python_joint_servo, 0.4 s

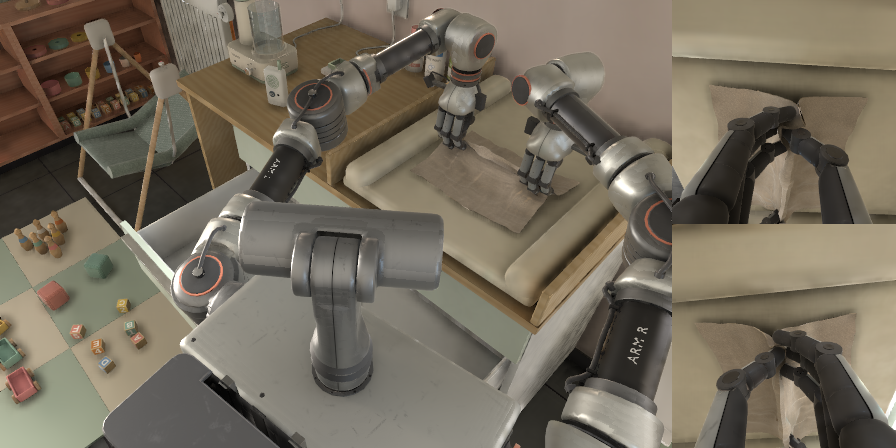R joints 110 0 -97 59 110 -95 -112, 676 -7 966, 0 -1 -100, -99 17 0, 0, tips 0 -8 144, 23 -3 143, 0 9 148, -23 -1 145. L joints 104 18 -92 38 -83 102 11, 713 203 967, 0 0 -100, 98 -17 0, 0, tips 0 6 145, 23 4 144, 0 -11 149, -23 1 145. Torso joints 522. Base. Camera -165 -187 1639, 54 46 -71, 62 -78 -4
right.servo_j([1.914, 0.009, -1.690, 1.024, 1.923, -1.660, -1.963])
right.gripper.move(0.000)
right.move_thumb(0.000, -0.008, 0.144)
right.move_index(0.023, -0.003, 0.143)
right.move_middle(0.000, 0.009, 0.148)
right.move_ring(-0.023, -0.001, 0.145)
left.servo_j([1.821, 0.318, -1.614, 0.671, -1.454, 1.779, 0.186])
left.gripper.move(0.000)
left.move_thumb(0.000, 0.006, 0.145)
left.move_index(0.023, 0.004, 0.144)
left.move_middle(0.000, -0.011, 0.149)
left.move_ring(-0.023, 0.001, 0.145)
torso.move(0.522)
base.move(0.000, 0.000, 0.000)

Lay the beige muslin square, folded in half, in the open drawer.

right.servo_j([2.003, 0.056, -1.661, 1.157, 1.992, -1.692, -1.874])
right.move_thumb(0.000, 0.005, 0.137)
right.move_middle(0.000, -0.003, 0.143)
right.move_ring(-0.023, -0.003, 0.143)
left.servo_j([1.890, 0.407, -1.584, 0.850, -1.419, 1.854, 0.298])
left.move_thumb(0.000, -0.009, 0.137)
left.move_index(0.023, 0.004, 0.143)
left.move_middle(0.000, 0.003, 0.144)
left.move_ring(-0.023, 0.004, 0.143)
